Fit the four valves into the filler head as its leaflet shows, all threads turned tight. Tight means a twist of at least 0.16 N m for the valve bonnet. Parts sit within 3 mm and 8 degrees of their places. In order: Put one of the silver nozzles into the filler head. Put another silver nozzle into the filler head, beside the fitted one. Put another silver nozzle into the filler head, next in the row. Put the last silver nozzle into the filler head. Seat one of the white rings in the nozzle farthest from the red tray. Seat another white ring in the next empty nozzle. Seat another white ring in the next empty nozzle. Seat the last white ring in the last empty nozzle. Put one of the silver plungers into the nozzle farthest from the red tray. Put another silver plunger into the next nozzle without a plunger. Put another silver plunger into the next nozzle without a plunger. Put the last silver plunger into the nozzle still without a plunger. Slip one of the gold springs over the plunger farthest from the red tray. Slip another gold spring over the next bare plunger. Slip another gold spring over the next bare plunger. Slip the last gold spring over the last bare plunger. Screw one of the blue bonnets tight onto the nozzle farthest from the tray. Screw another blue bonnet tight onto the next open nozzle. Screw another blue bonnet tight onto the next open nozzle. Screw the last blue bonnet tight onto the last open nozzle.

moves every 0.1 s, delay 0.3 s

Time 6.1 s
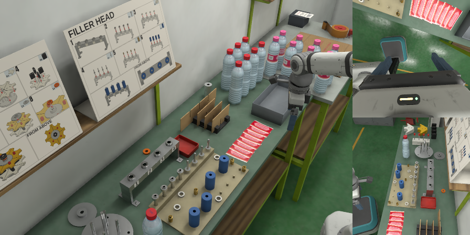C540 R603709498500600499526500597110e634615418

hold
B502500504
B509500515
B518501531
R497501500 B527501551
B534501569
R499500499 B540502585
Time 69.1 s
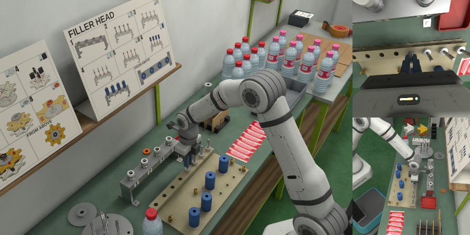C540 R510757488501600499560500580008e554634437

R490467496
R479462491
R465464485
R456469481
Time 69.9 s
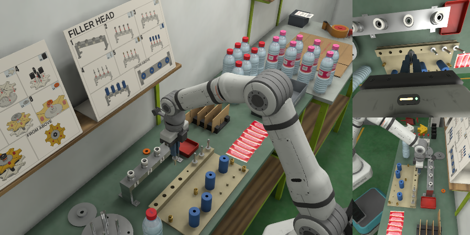C540 R495735481501600500560500580008e555629428

R447486477
R448488478
R457492482
R469495487
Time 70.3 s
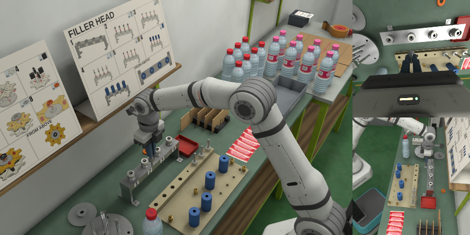C540 R473728473501600500560500580008e546633425

R484497493
hold
hold
hold
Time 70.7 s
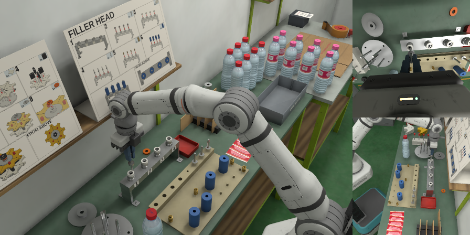C540 R457725466501600500560500580008e536639423

hold
R500506500
R500512501
R500514500
R500512500
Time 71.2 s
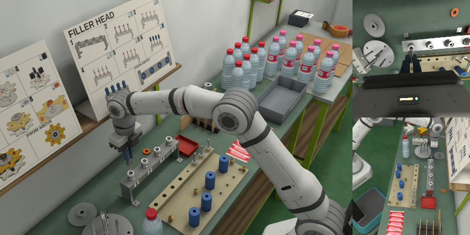C540 R457724466501600500560500580008e535639423

R500515500
R500519500
R500518500
R500512500
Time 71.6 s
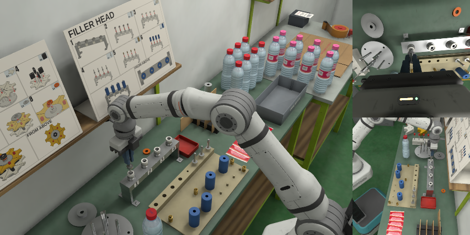C540 R457729466501600500560500580008e534641424

hold
hold
R500501500
hold
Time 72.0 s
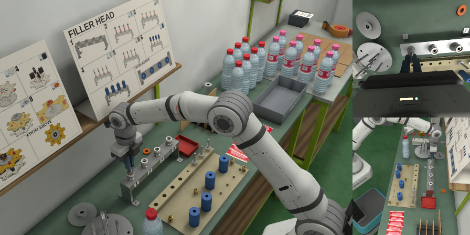C540 R457736466501600500560500580008e533642425

hold
R500501500500500500518
hold
hold
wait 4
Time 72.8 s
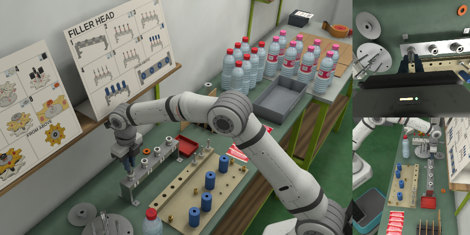C540 R457736466501600500560500580020e533643425

hold
R500487500
R502476501
R508472504
R518479509
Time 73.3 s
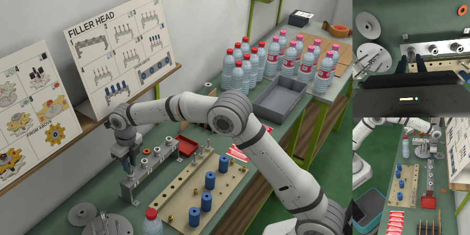C540 R457736466501600500560500580026e533643425

R531490517
R544501524
R552510527
R553515528
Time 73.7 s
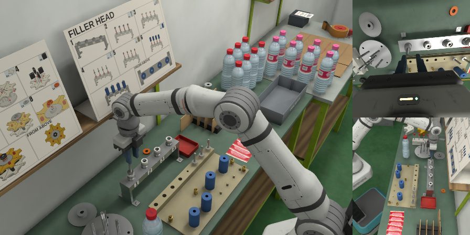C540 R461727468500600500560500580026e537639424

R552518528
R552521528
R552522528
R552523527
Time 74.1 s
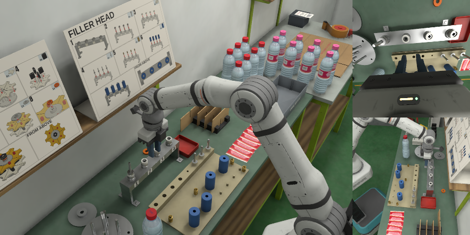C540 R481731479500600499560500580026e547633427

R550524527
R547524525
R539520521
R529514515
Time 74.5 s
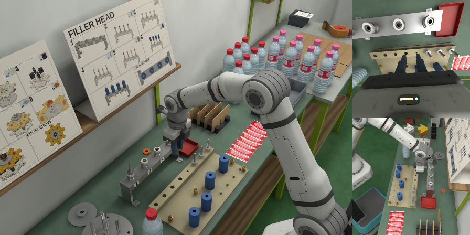C540 R502740490500600499560501580026e555631432

R516507508
hold
R500500500
hold
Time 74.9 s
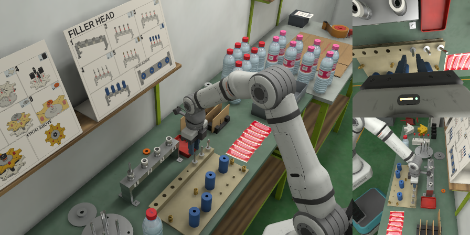C540 R517747497500600499560501580026e560631438

hold
R499512500
R499522500
R500526500
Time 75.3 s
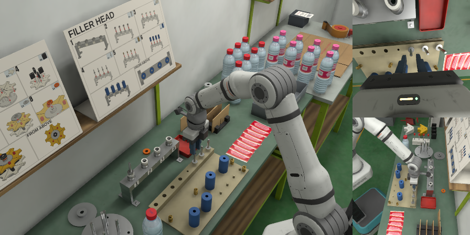C540 R517747497500600499560500580026e561631438

R500518500
R501510499
hold
hold
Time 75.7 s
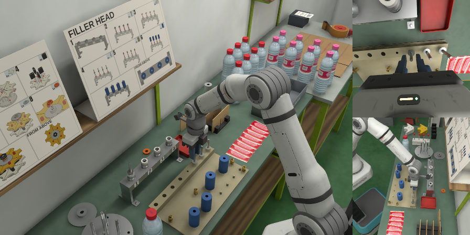C540 R517755498500600499560500580026e559634441

hold
R500499500500500500475
hold
hold
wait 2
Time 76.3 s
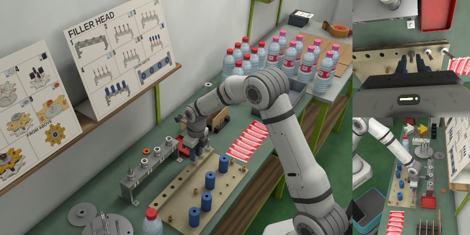C540 R517757497500600499560500580026e558635442

hold
hold
hold
hold
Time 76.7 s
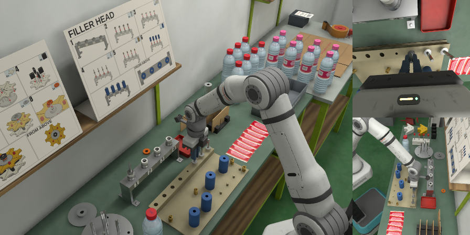C540 R517757497500600499560500580008e558635442

hold
R500495500
R500488500
R500480500
R498474500
R491467497
R481463493
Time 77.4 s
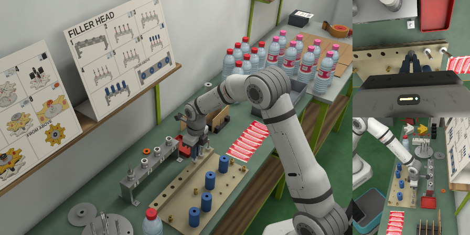C540 R517754497500600499560500580008e559634441

R469464489
R459469486
R453475484
R451478483
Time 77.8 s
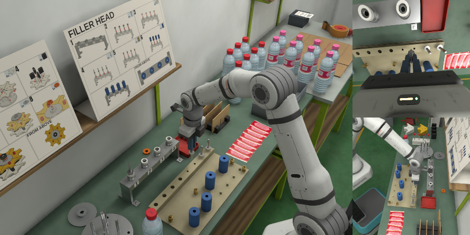C540 R512741496500600500560500580008e560630436

R450481483
R450483483
R450486482
R452488483
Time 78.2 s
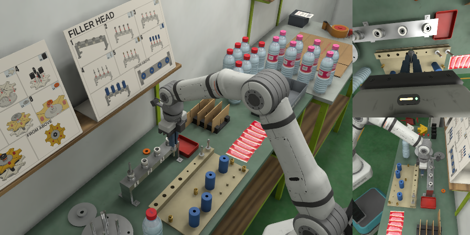C540 R493730490501600500560500580008e555631432

R461492486
R472495490
R485498495
hold
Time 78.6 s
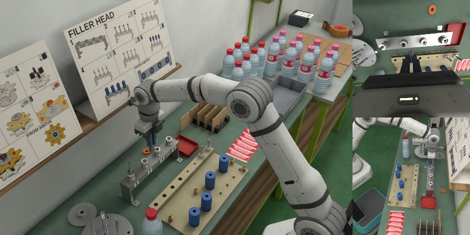C540 R474725483501600500560500580008e545635430

hold
hold
hold
R500506500
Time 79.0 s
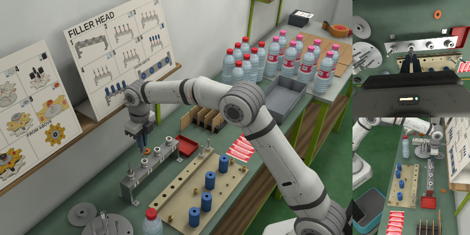C540 R468724481501600500560500580008e541638430

R500513500
R500514500
R500511500
R501513500
R501519500
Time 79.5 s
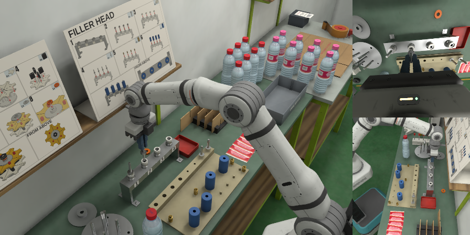C540 R468727481501600499560500580008e540639430

R500518500
R500513500
hold
hold
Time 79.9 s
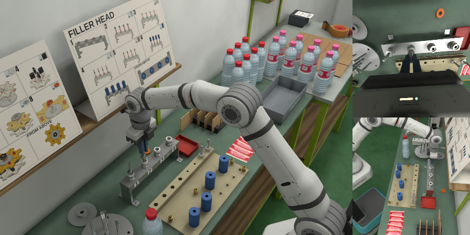C540 R468733481501600500560500580008e539640431

R500501500500500500518
hold
hold
hold
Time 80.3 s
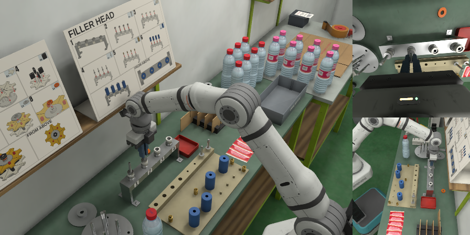C540 R468736481500600500560500580008e538641431

hold
hold
hold
hold
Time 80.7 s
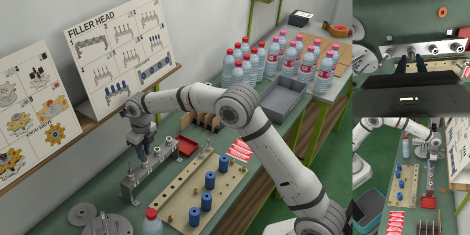C540 R468736481501600500560500580026e538641431

R500488500
R501477501
R507473503
R515479507
R528489514
R540500519
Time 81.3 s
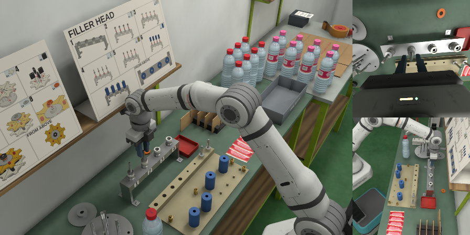C540 R468732481500600500560500580026e539640431

R549510523
R551515524
R550519524
R550521524
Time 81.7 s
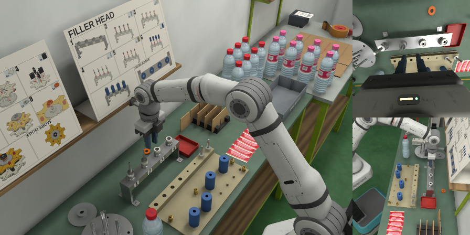C540 R476727485500600500560500580026e546635431

R549523524
R549524523
R547524522
R545524521
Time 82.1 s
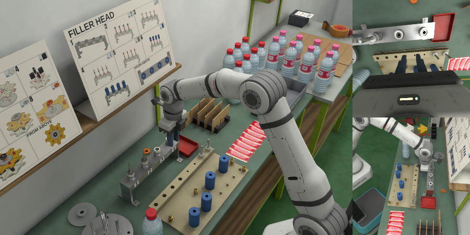C540 R498734495500600499560501580026e555632435

R536520518
R526514513
R514507506
hold
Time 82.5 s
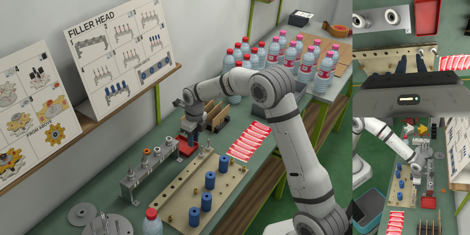C540 R517744504500600499560501580026e561633441

R501500500
hold
hold
R500511500
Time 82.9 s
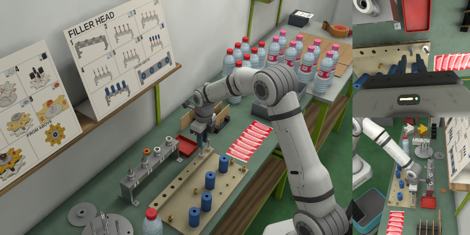C540 R525748507500600499560501580026e564633444

R499522500
R499526500
R500519500
R500509500
R500503500
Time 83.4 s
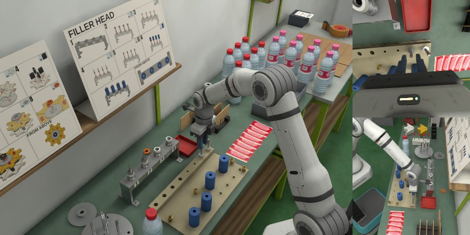C540 R525752507500600499560500580026e563635445

hold
R500500500500500500475
hold
hold
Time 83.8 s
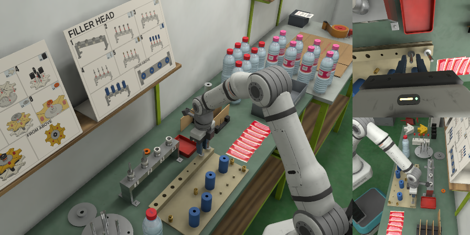C540 R525757507500600499560500580026e561637447

hold
hold
hold
hold
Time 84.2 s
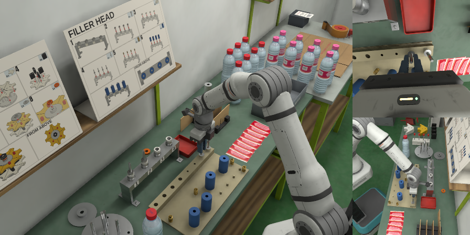C540 R524757507500600499560500580009e561637447

hold
R500494500
R500488500
R500480500
R499474499
R489465497
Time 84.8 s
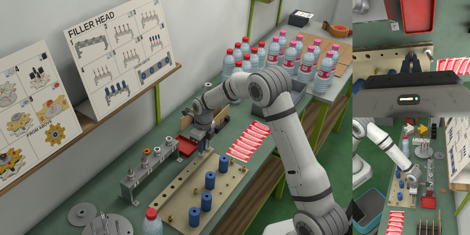C540 R524756507500600499560500580008e561637447

R477459494
R463460491
R453465488
R447472486
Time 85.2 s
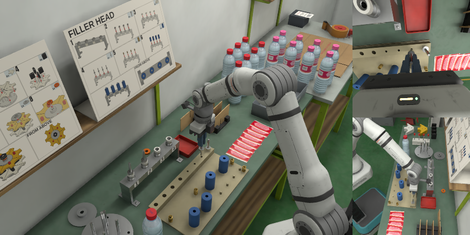C540 R523746507500600499560500580008e563633443

R444476485
R443481485
R445483486
R454489488
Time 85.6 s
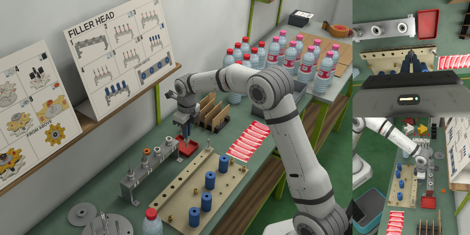C540 R506732503501600500560500580008e558632438

R466493491
R482498495
R493499498
R500500500500500500500
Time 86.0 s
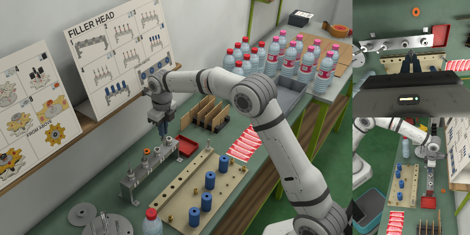C540 R484725498501600500560500580008e548637436

R501499500
hold
R500503500
R500510500
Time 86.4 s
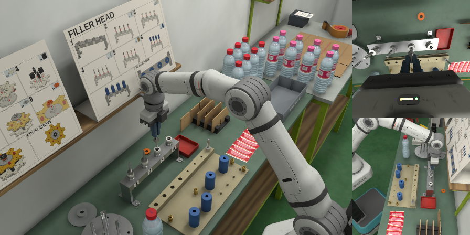C540 R480724496501600499560500580008e545639436

R500513500
R500511500
R501512500
R501517500
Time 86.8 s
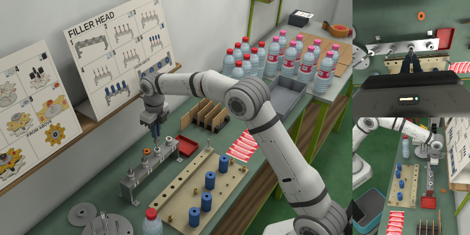C540 R480727496501600499560500580008e545639437

R500519501
R500515500
R500509500
hold
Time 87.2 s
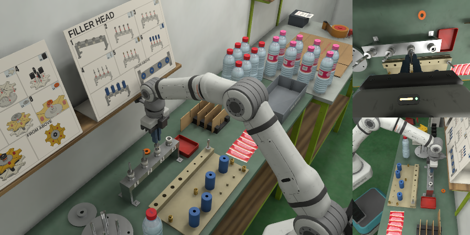C540 R480733496501600499560500580008e544640438

hold
R500501500500500500518
hold
hold
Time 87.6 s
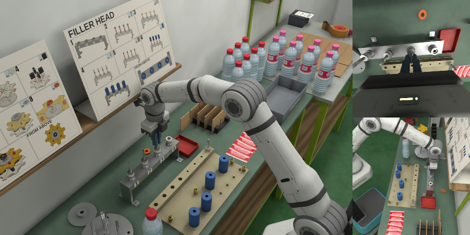C540 R480736496501600499560500580008e543642438

hold
hold
hold
R500489500
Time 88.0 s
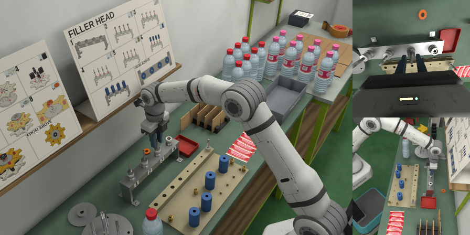C540 R480736496501600500560500580026e543642439

R501479500
R505473502
R512477505
R524487511
R536498515
R545509518
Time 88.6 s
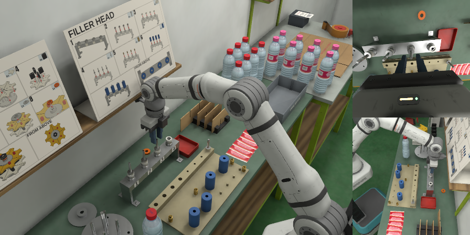C540 R480730496501600500560500580026e545640437

R547515520
R548519520
R548521520
R548523519
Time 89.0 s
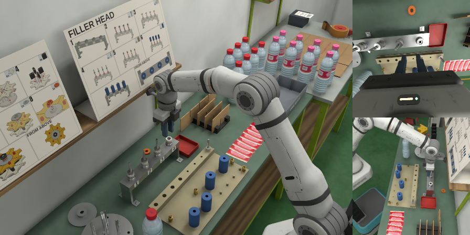C540 R493728502500600499560500580026e552636438

R546525518
R544525518
R542524517
R534520514
